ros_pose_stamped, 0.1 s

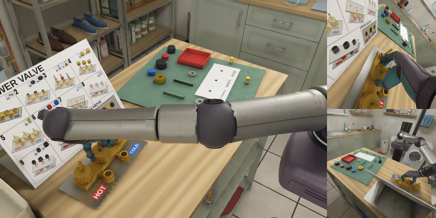R 621 321 919, 1 0 -100, 8 -100 0, 47, tips 13 14 124, 24 76 125, 7 78 125, -10 43 56, -22 42 51. Base. Camera 115 682 1577, 45 -62 -64, -81 -59 0
pose: {position: {x: 0.6208, y: 0.3207, z: 0.9187}, orientation: {x: -0.999, y: -0.042, z: -0.006, w: 0.002}}
gripper: {position: 0.0475}
thumb: {thumb_x: 0.0132, thumb_y: 0.0143, thumb_z: 0.1243}
index: {index_x: 0.0240, index_y: 0.0760, index_z: 0.1253}
middle: {middle_x: 0.0066, middle_y: 0.0776, middle_z: 0.1255}
ring: {ring_x: -0.0101, ring_y: 0.0426, ring_z: 0.0559}
little: {little_x: -0.0220, little_y: 0.0422, little_z: 0.0508}
base: {forward: 0.0000, left: 0.0000, turn_left: 0.000}

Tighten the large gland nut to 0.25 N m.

pose: {position: {x: 0.6199, y: 0.3189, z: 0.9197}, orientation: {x: -0.999, y: -0.049, z: -0.002, w: -0.001}}
gripper: {position: 0.0505}
thumb: {thumb_x: 0.0131, thumb_y: 0.0116, thumb_z: 0.1244}
index: {index_x: 0.0241, index_y: 0.0789, index_z: 0.1253}
middle: {middle_x: 0.0066, middle_y: 0.0806, middle_z: 0.1255}
ring: {ring_x: -0.0102, ring_y: 0.0428, ring_z: 0.0558}
little: {little_x: -0.0215, little_y: 0.0418, little_z: 0.0510}
